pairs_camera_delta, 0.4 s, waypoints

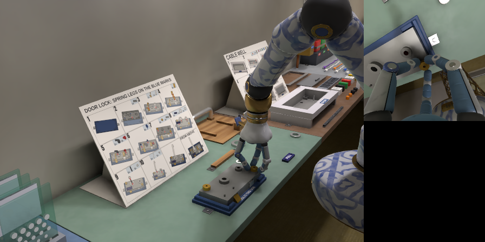R 216 136 1172, 2 93 37, 100 0 -4, 22, tips 0 -19 146, 18 -2 144, -12 16 146. Base. Camera 1426, -2 -93 -36

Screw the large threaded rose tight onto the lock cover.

position x=+1 y=+0 z=-1 rotation rx=-0.1 ry=-0.2 rz=-0.2 grip=+11 thumb thumb_x=+0 thumb_y=-5 thumb_z=+1 index index_x=+4 index_y=+14 index_z=+2 middle middle_x=-9 middle_y=-4 middle_z=+1 | base forward=+0 left=+0 turn_left=+0.0
